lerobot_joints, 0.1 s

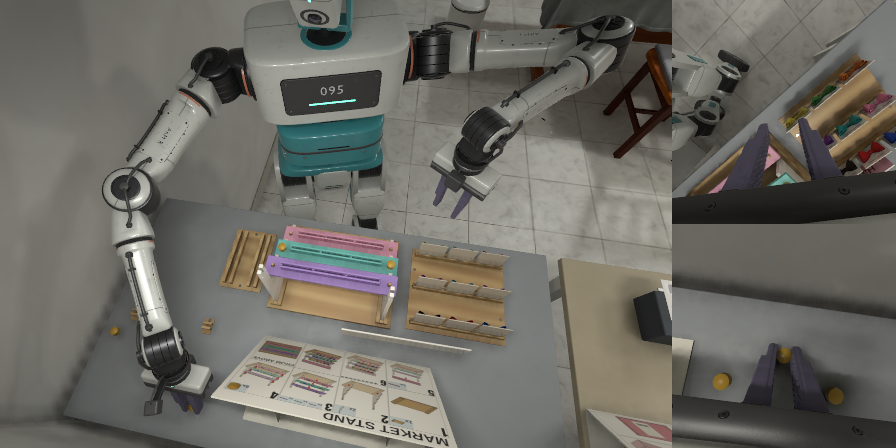R joints 81 37 -106 50 84 -49 -143, 676 -404 817, 36 -12 -92, -30 -95 0, 19. L joints 126 63 -118 132 105 -83 14, 329 249 1008, 0 0 -100, 77 63 0, 40. Torso joints 387. Base. Camera 723 -49 1730, -47 4 -88, 12 99 -2
{"right_j1.pos": 80.6, "right_j2.pos": 37.2, "right_j3.pos": -106.5, "right_j4.pos": 49.8, "right_j5.pos": 84.3, "right_j6.pos": -49.5, "right_j7.pos": -142.7, "right_grip.pos": 15, "left_j1.pos": 126.0, "left_j2.pos": 63.0, "left_j3.pos": -117.8, "left_j4.pos": 132.1, "left_j5.pos": 104.7, "left_j6.pos": -83.5, "left_j7.pos": 13.7, "left_grip.pos": 31, "t1.pos": 387.4, "forward.pos": 0.0, "left.pos": 0.0, "turn_left.pos": 0.0}

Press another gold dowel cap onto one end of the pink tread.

{"right_j1.pos": 80.8, "right_j2.pos": 37.2, "right_j3.pos": -106.5, "right_j4.pos": 50.1, "right_j5.pos": 84.2, "right_j6.pos": -49.7, "right_j7.pos": -142.6, "right_grip.pos": 0, "left_j1.pos": 126.0, "left_j2.pos": 63.0, "left_j3.pos": -117.8, "left_j4.pos": 132.1, "left_j5.pos": 104.7, "left_j6.pos": -83.5, "left_j7.pos": 13.7, "left_grip.pos": 31, "t1.pos": 387.4, "forward.pos": 0.0, "left.pos": 0.0, "turn_left.pos": 0.0}
